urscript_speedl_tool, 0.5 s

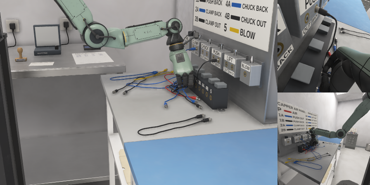R 218 444 1426, 21 92 34, 7 33 -94, 0, tips 18 44 127, 25 67 130, 8 54 76, -13 51 67. Base. Camera 477, 0 32 95, 100 1 0

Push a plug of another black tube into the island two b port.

speedl(in_tool([-0.019, 0.004, -0.004, 0.00, 0.00, 0.00]), a=5)
rq_move(255)
set_thumb([-0.008, -0.052, 0.026])
set_index([-0.011, 0.058, 0.028])
set_middle([0.000, -0.004, 0.020])
set_ring([0.000, -0.003, 0.017])
set_base([0.001, 0.000, 0.000])
